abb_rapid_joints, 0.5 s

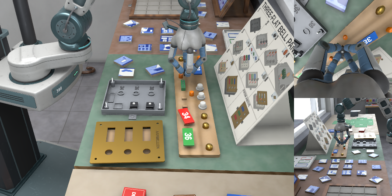R joints -37 27 21 100 0 59 -13, 579 171 64, 0 0 -100, 92 39 0, 19, tips 0 -19 156, 17 0 158, 0 18 157, -20 0 157. Torso joints 501. Base. Camera 851 -860 725, -31 74 -59, 93 36 -3
MoveAbsJ [-37.3,27.1,21.4,99.9,-0.2,58.5,-12.8], vmax, fine, tool0;
g_MoveTo 18.6;
Set_thumb [0.0,-19.4,156.4];
Set_index [17.4,0.0,157.5];
Set_middle [0.0,18.1,157.1];
Set_ring [-20.2,0.0,157.0];
Set_torso [501.3];
Set_base [0.0,0.0,0.0];

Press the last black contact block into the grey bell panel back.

MoveAbsJ [-32.9,37.0,1.7,125.6,-0.1,52.8,-24.4], vmax, fine, tool0;
g_MoveTo 3.0;
Set_thumb [0.0,-12.0,152.9];
Set_index [1.9,0.0,149.0];
Set_middle [0.0,4.1,149.5];
Set_ring [-5.7,0.0,149.5];
